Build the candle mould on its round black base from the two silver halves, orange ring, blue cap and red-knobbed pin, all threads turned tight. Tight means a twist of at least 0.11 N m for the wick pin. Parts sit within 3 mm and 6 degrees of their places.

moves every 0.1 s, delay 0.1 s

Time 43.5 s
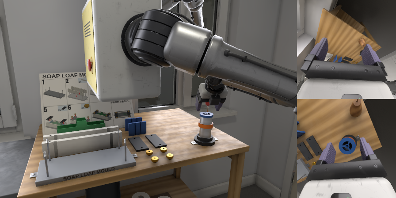C514 R558556453497584554600500507066e591525353 L568528545500600500568500427094e536437484

R506489522488487499500
R509491528488487498500
R510492533489487497500
R511494537489487496500
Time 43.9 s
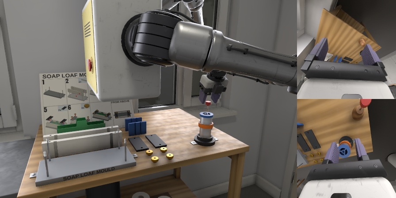C514 R561552464490593536596500526046e596515368 L568528545500600500568500427094e536437484

R512496538489487496500
R511498537489487496500
R511500534490487495500
R510502530491487494500
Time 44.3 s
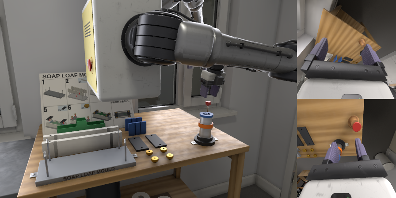C514 R566550480490598518589501545046e595508390 L568528545500600500568500427094e536437484

R509504524491488494500
R506505517491488494500
R504506510492489494500
R503504505495493495500
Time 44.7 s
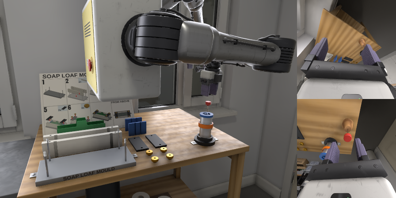C514 R570552489496600503579501561046e590503407 L568528545500600500568500427094e536437484

hold
hold
hold
R499510499
R499520498501500500500
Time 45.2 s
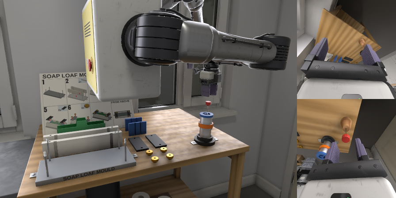C514 R570553490499600500577500564046e589503410 L568528545500600500568500427094e536437484

R499522498
R500519499
R500515500
R500510500
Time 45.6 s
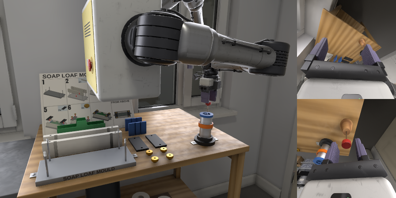C514 R570562489499600501577500564046e589508410 L568528545500600500568500427094e536437484

R500505500
hold
hold
R500500500500500500469
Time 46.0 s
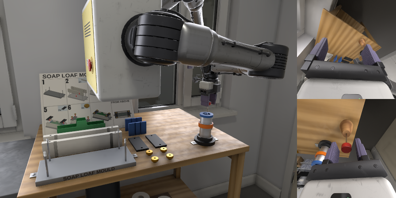C514 R570564489499600501577500564046e588508410 L568528545500600500568500427094e536437484

hold
hold
hold
hold
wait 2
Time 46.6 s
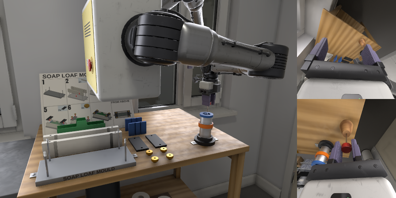C514 R570564489499600501577500564026e588508410 L568528545500600500568500427094e536437484

hold
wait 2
R500487500
R500472500
R500459500500498500500
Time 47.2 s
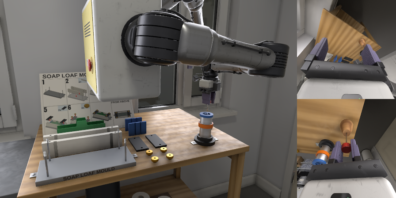C514 R570560489499600501577500564024e589507410 L568528545500600500568500427094e536437484

R499455499500495500500
R498458492500489500500
R496466484499484500500
R493472475499482500500
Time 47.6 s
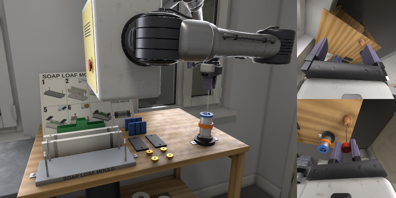C514 R569541486499600501566500575024e591495407 L568528545500600500568500427094e536437484

R490476469499481500500
R488481464500481500500
R487485460500482500500
R487489459499482500500
